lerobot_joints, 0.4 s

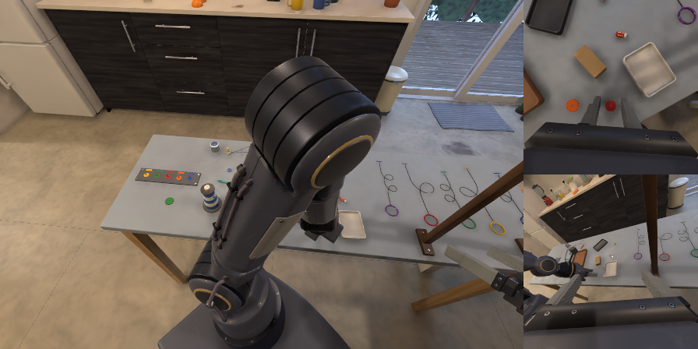R joints -4 2 -6 121 50 48 98, 407 -91 1003, 33 79 -52, 77 -54 -33, 110. L joints 122 -34 131 142 54 -5 149, 353 169 782, 39 7 -92, 17 -98 0, 36. Torso joints 412. Camera 22 56 1419, 41 46 -78, 74 -67 0
{"right_j1.pos": -4.3, "right_j2.pos": 1.6, "right_j3.pos": -5.7, "right_j4.pos": 120.9, "right_j5.pos": 50.2, "right_j6.pos": 47.7, "right_j7.pos": 98.3, "right_grip.pos": 100, "left_j1.pos": 122.5, "left_j2.pos": -33.7, "left_j3.pos": 131.0, "left_j4.pos": 142.3, "left_j5.pos": 54.1, "left_j6.pos": -5.2, "left_j7.pos": 148.8, "left_grip.pos": 33, "t1.pos": 411.7}

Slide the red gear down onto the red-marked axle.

{"right_j1.pos": -4.3, "right_j2.pos": 1.7, "right_j3.pos": -5.7, "right_j4.pos": 120.8, "right_j5.pos": 50.2, "right_j6.pos": 47.8, "right_j7.pos": 98.3, "right_grip.pos": 100, "left_j1.pos": 129.4, "left_j2.pos": -33.7, "left_j3.pos": 138.2, "left_j4.pos": 142.5, "left_j5.pos": 50.3, "left_j6.pos": -9.3, "left_j7.pos": 152.2, "left_grip.pos": 33, "t1.pos": 411.5}
